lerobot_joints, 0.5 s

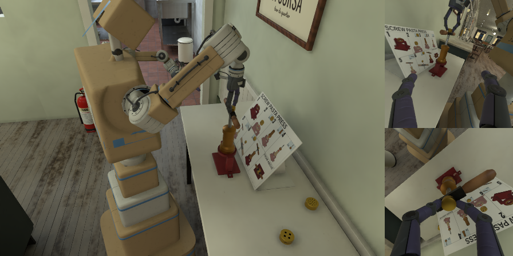R joints 135 14 -123 91 -69 41 130, 414 -184 334, 0 0 -100, 84 55 0, 26, tips 0 -22 146, 0 21 147. L joints 47 57 -51 91 -51 49 146, 386 180 256, -2 -98 -18, -94 -4 33, 126, tips 0 75 146, 0 -74 147. Torso joints 497. Base. Camera -142 -889 886, 37 71 -60, 89 -46 0
{"right_j1.pos": 134.6, "right_j2.pos": 14.3, "right_j3.pos": -122.5, "right_j4.pos": 91.3, "right_j5.pos": -68.9, "right_j6.pos": 41.1, "right_j7.pos": 129.5, "right_grip.pos": 21, "right_thumb_x.pos": 0.0, "right_thumb_y.pos": -21.7, "right_thumb_z.pos": 146.2, "right_index_x.pos": 0.0, "right_index_y.pos": 21.1, "right_index_z.pos": 147.0, "left_j1.pos": 47.1, "left_j2.pos": 56.7, "left_j3.pos": -50.7, "left_j4.pos": 90.8, "left_j5.pos": -50.9, "left_j6.pos": 49.0, "left_j7.pos": 146.2, "left_grip.pos": 100, "left_thumb_x.pos": 0.0, "left_thumb_y.pos": 74.6, "left_thumb_z.pos": 146.0, "left_index_x.pos": 0.0, "left_index_y.pos": -74.1, "left_index_z.pos": 146.5, "t1.pos": 497.4, "forward.pos": 0.0, "left.pos": 0.0, "turn_left.pos": 0.0}

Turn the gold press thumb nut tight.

{"right_j1.pos": 133.3, "right_j2.pos": 14.9, "right_j3.pos": -120.0, "right_j4.pos": 90.9, "right_j5.pos": -72.0, "right_j6.pos": 40.0, "right_j7.pos": 141.6, "right_grip.pos": 6, "right_thumb_x.pos": 0.0, "right_thumb_y.pos": 2.7, "right_thumb_z.pos": 135.0, "right_index_x.pos": 0.0, "right_index_y.pos": -13.1, "right_index_z.pos": 129.5, "left_j1.pos": 47.1, "left_j2.pos": 56.8, "left_j3.pos": -50.7, "left_j4.pos": 90.9, "left_j5.pos": -50.9, "left_j6.pos": 49.0, "left_j7.pos": 146.2, "left_grip.pos": 100, "left_thumb_x.pos": 0.0, "left_thumb_y.pos": 74.6, "left_thumb_z.pos": 146.0, "left_index_x.pos": 0.0, "left_index_y.pos": -74.1, "left_index_z.pos": 146.5, "t1.pos": 497.5, "forward.pos": 0.0, "left.pos": 0.0, "turn_left.pos": 0.0}
